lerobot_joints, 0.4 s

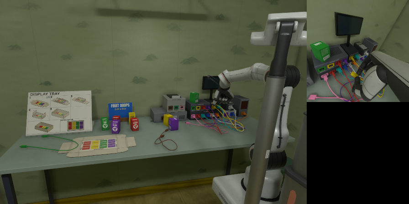R joints 3 -5 109 -40 48 62, 643 -67 989, 29 21 -94, 57 -82 -1, 0, tips 25 51 154, 26 79 157, 9 64 89, -15 62 79, -32 60 72. Torso joints 344. Base. Camera -563 670 1391, 94 -21 -27, -21 -98 1
{"j1.pos": 3.0, "j2.pos": -4.8, "j3.pos": 109.0, "j4.pos": -39.7, "j5.pos": 47.9, "j6.pos": 62.2, "grip.pos": 0, "thumb_x.pos": 25.3, "thumb_y.pos": 51.5, "thumb_z.pos": 153.7, "index_x.pos": 26.2, "index_y.pos": 78.9, "index_z.pos": 156.5, "middle_x.pos": 9.4, "middle_y.pos": 63.8, "middle_z.pos": 88.7, "ring_x.pos": -14.8, "ring_y.pos": 61.6, "ring_z.pos": 79.4, "little_x.pos": -31.5, "little_y.pos": 59.8, "little_z.pos": 72.0, "t1.pos": 344.3, "forward.pos": 0.0, "left.pos": 0.0, "turn_left.pos": 0.0}

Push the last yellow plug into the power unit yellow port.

{"j1.pos": -6.7, "j2.pos": 4.2, "j3.pos": 102.4, "j4.pos": -59.8, "j5.pos": 63.8, "j6.pos": 88.2, "grip.pos": 0, "thumb_x.pos": 31.6, "thumb_y.pos": 75.6, "thumb_z.pos": 140.7, "index_x.pos": 30.6, "index_y.pos": 55.7, "index_z.pos": 141.4, "middle_x.pos": 9.4, "middle_y.pos": 63.8, "middle_z.pos": 88.8, "ring_x.pos": -15.1, "ring_y.pos": 61.7, "ring_z.pos": 79.3, "little_x.pos": -30.7, "little_y.pos": 59.8, "little_z.pos": 72.0, "t1.pos": 344.3, "forward.pos": -0.1, "left.pos": 0.0, "turn_left.pos": 0.0}
